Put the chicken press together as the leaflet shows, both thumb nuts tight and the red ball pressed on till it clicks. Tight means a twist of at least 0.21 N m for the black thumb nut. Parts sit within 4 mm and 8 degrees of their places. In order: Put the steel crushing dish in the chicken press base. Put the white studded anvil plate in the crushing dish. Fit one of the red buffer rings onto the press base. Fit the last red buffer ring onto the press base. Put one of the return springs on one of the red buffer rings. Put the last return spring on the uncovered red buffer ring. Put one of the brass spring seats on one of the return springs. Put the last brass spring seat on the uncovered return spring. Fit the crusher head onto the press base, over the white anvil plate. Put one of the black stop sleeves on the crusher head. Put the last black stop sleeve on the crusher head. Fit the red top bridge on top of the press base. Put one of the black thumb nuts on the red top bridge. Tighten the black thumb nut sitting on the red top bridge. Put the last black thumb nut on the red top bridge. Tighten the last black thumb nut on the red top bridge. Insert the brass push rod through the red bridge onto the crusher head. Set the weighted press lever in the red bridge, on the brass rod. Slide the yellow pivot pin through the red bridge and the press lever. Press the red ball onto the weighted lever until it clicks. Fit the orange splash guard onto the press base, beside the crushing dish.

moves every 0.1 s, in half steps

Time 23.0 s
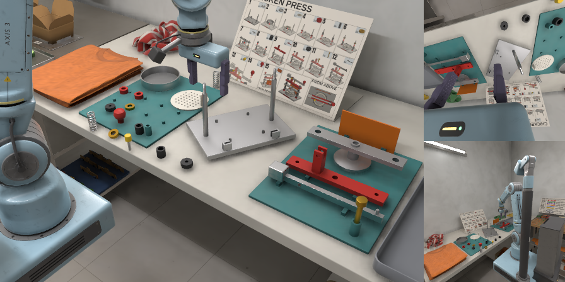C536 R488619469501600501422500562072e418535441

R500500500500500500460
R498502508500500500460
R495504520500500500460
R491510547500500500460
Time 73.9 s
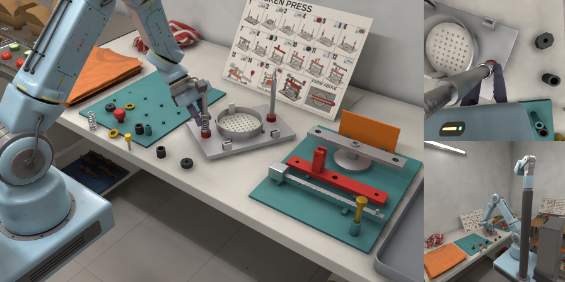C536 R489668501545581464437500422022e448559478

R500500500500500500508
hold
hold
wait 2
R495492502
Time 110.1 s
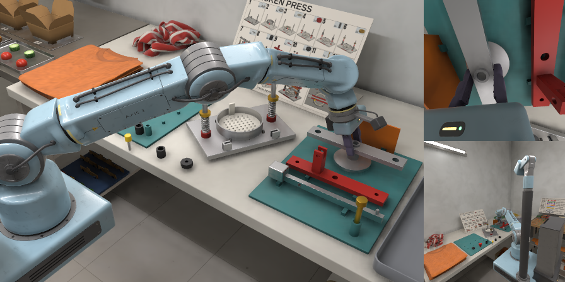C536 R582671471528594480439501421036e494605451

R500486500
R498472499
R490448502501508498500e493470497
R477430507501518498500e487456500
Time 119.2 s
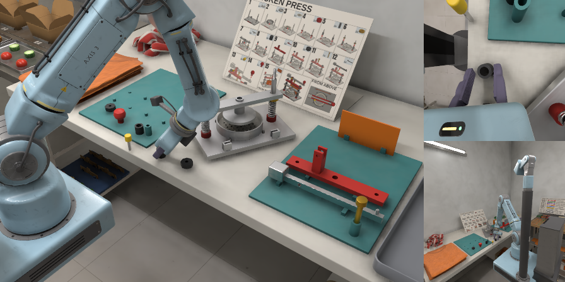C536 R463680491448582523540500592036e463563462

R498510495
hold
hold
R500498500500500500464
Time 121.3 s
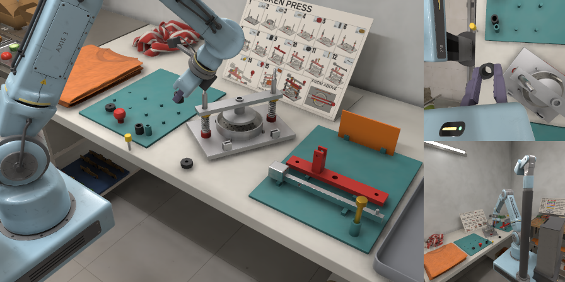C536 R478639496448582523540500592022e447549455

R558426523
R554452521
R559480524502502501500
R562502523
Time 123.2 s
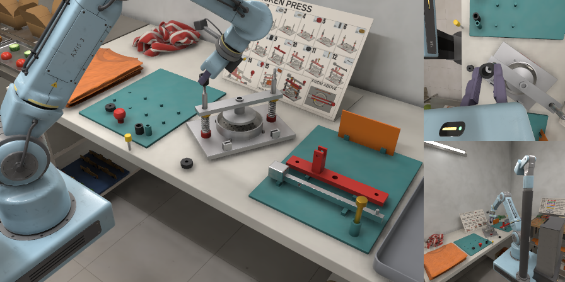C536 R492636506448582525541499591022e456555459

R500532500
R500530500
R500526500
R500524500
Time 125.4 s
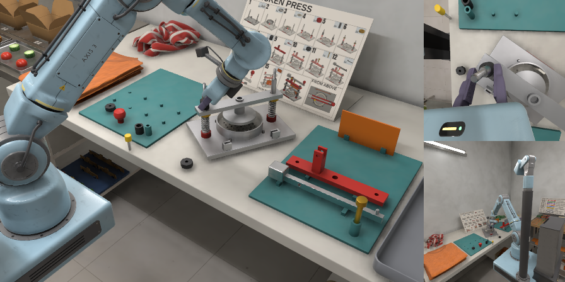C536 R493652506448582525541499591031e462562463

R523458493
R531440486
R532432484
R523434489500498500500
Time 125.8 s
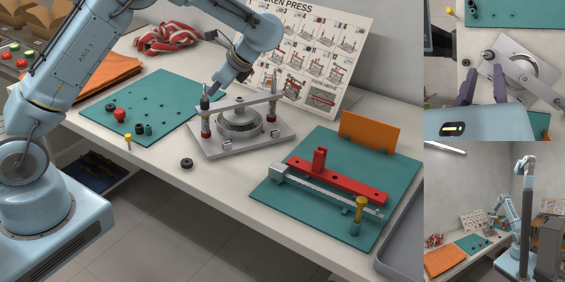C536 R499639503448582525541499591031e461560459

R495446497500492500500
R461460508500486500505
R426478520500480500500
R404500525500476500500
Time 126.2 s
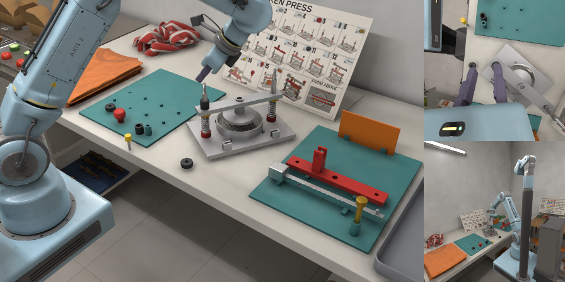C536 R491632505446582519532499595031e455555459

R393528524499472502500
R395550525499472502500e473490518
R401568526500474500500e486502524
R410580521500476500500
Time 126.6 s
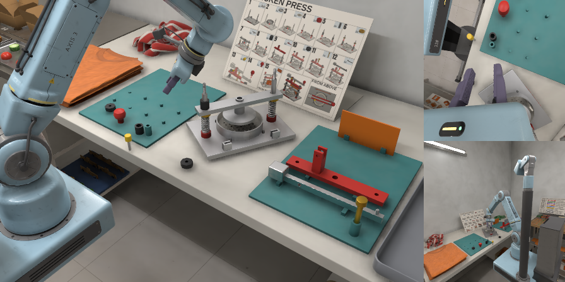C536 R465645511443582507510499600036e448552463

R415586519500478500500
R420586519498478499500
R425580517498480499500
R435572515500484500500
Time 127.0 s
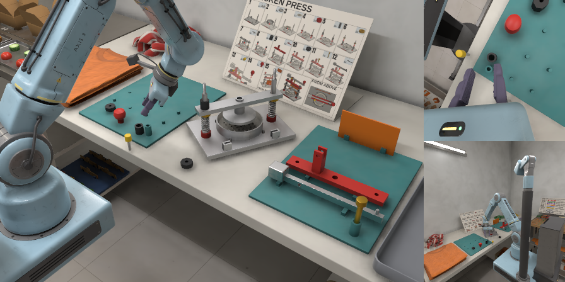C536 R448663515442582497494499600036e449557473

R457548511500488500500
R473530505500492500500
R488512503
hold
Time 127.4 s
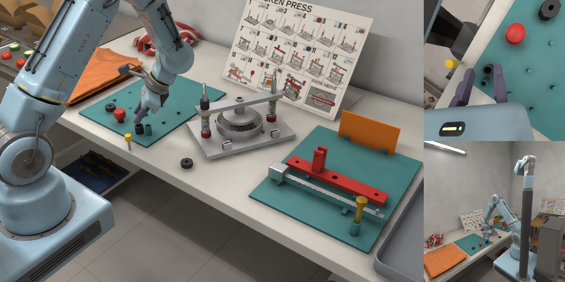C536 R443669516443582494489499599036e449561478

hold
R500500500
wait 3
R504514500
R507528499
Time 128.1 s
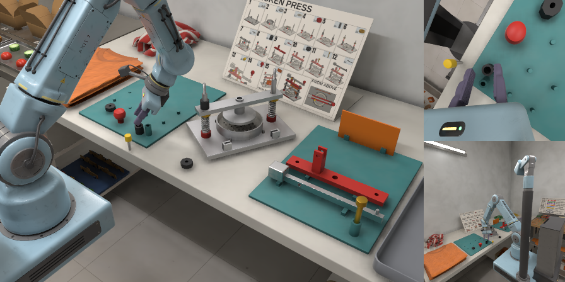C536 R443671516443582494489499599036e450561479

R504536500498498499500
R501536498
R500530496500500500500
R502518492
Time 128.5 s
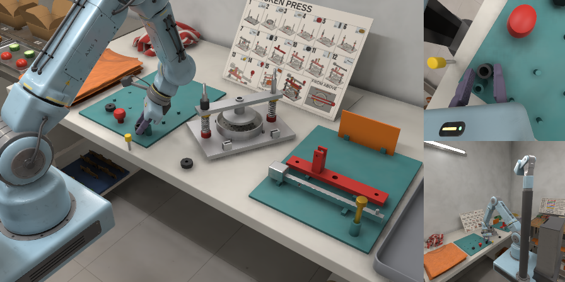C536 R444678516443582494489500599036e453566482

R501508494
hold
hold
R500500500500500500464
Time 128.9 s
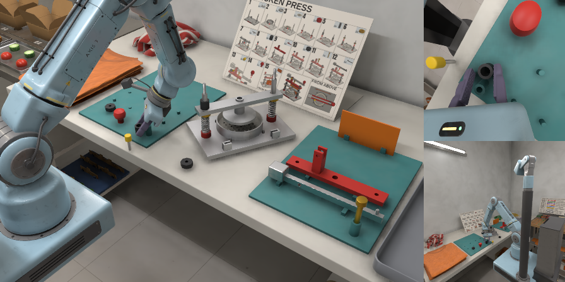C536 R444678515443582494489500599036e454566482

hold
hold
hold
hold
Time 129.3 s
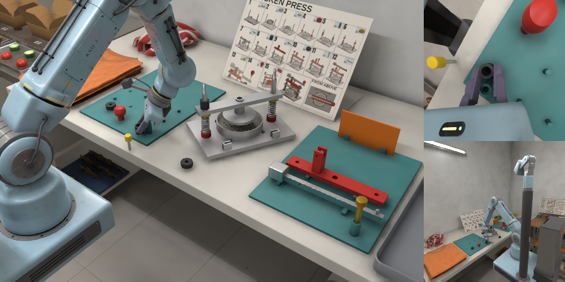C536 R444678515443582494489500599022e454566482

hold
hold
hold
R499486502
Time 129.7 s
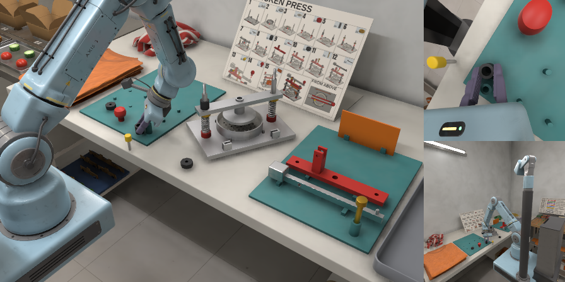C536 R444678515443582494489500599022e454566482

R499470502
R502456501
R506450501500502500500
R524444500500510500500
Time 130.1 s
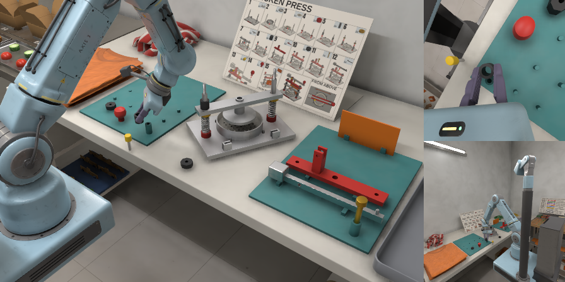C536 R445668515443582495490500600022e450561478

R544438501500518500500
R565424502500526500500
R581412503500530500500
R590406503499534502500
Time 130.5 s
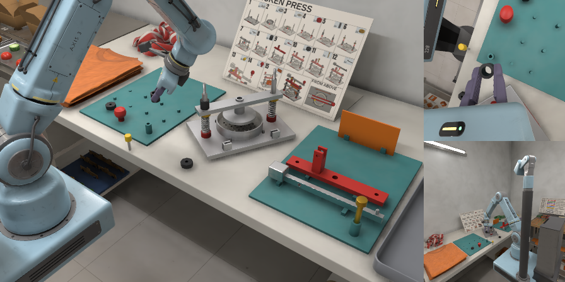C536 R460650516443582506511500599022e448555470

R593410505499536502500
R602422504500540500500
R614436503500544500500
R624452504500548500500
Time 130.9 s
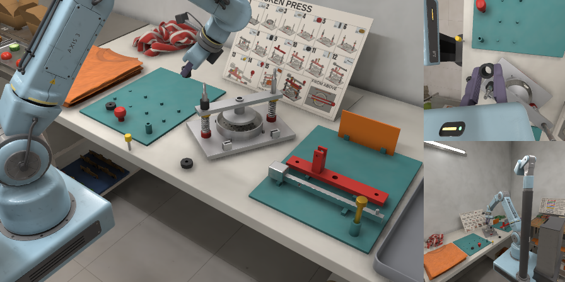C536 R484634516447582523541501591022e450554464

R626468505500550500500
R631484505501550498500
R638494504501552498500
R636500503500552500500
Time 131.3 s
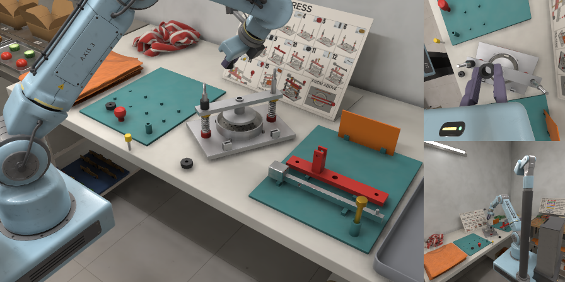C536 R509630517458582539568501573022e461561463

R636500503501552498500
R627508503501548498500
R614514503501544498500
R581516503501532498500
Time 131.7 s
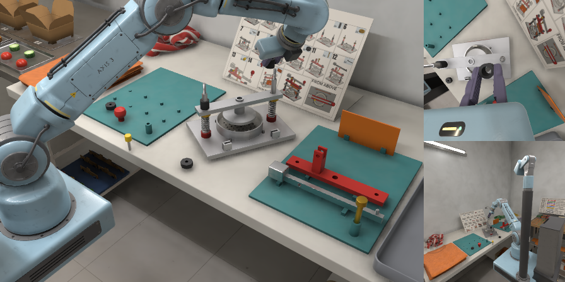C536 R536631517474582551590501544022e473575465

R548512501501520498500
R524506500
R508504502
hold
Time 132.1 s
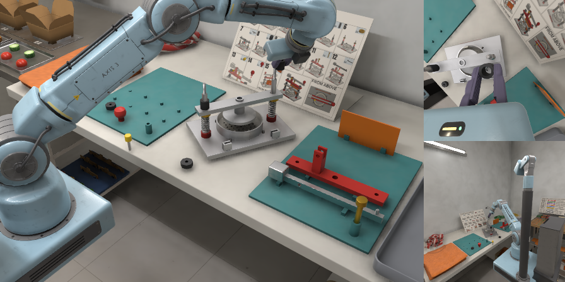C536 R543632518479582553593500536022e477579465

hold
hold
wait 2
R494502513504500502500
R490502526505500503500
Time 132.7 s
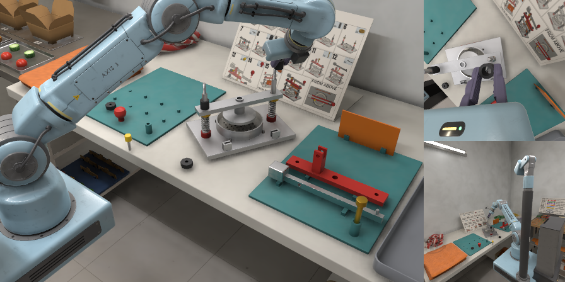C536 R542632519478581555593500536022e477579465

R490510526504500500500
R493516519504500500500
R496524509
R498530504
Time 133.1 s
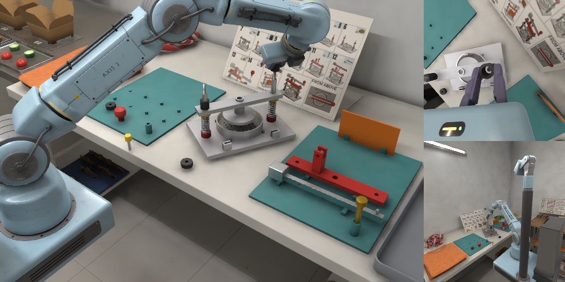C536 R540636523478580556593500537022e476580467

R500532500
R500530500
R500526500
R498524499
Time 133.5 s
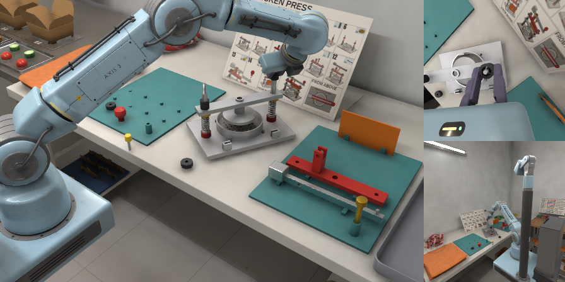C536 R540643523478579557593500537022e477582467

R501528498
R500534500
R500536500
R500532500
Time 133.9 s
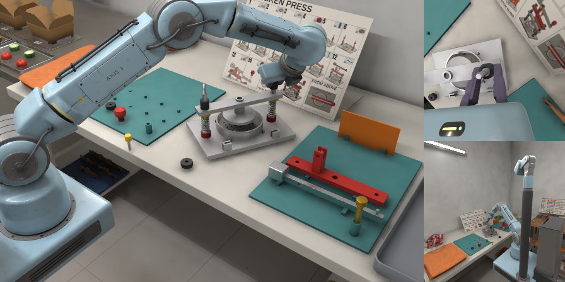C536 R540650523478580557593500537022e478584468

R500526500
R500516500
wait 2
R500500500
hold
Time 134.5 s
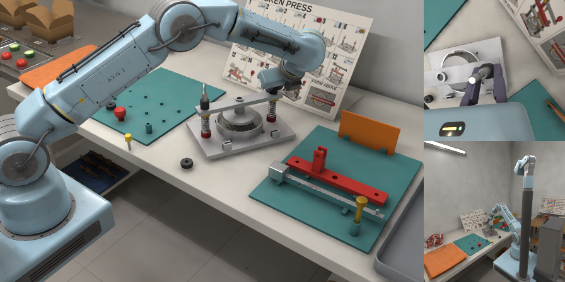C536 R540653523478580556593500536022e479585468

R500500500500500500515
R500500500500500500509
hold
hold
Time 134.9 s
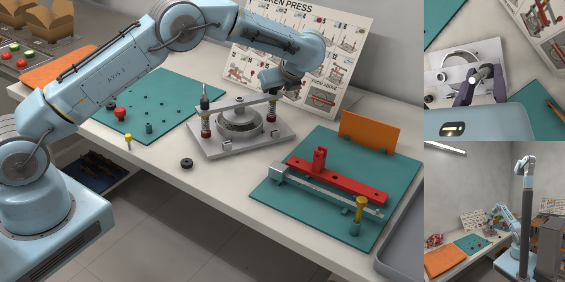C536 R540653523478580556593500536031e479585468

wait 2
R504494497
R508484493
R511466481
R512448470
